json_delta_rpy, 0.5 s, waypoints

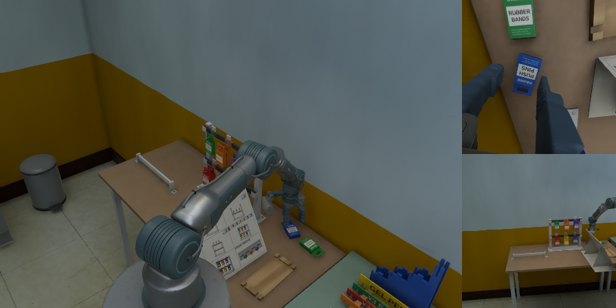R 728 -52 67, -1 0 -100, -74 67 1, 62. Base. Camera -479 -482 1240, 72 43 -55, 51 -86 1

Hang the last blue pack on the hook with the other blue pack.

{"arm": {"position": {"x": 0.7, "y": -0.5, "z": -52.6}, "rotation": {"roll": -0.1, "pitch": -0.9, "yaw": 0.0}}, "base": {"forward": 0.2, "left": -0.2, "turn_left": 0.0}}
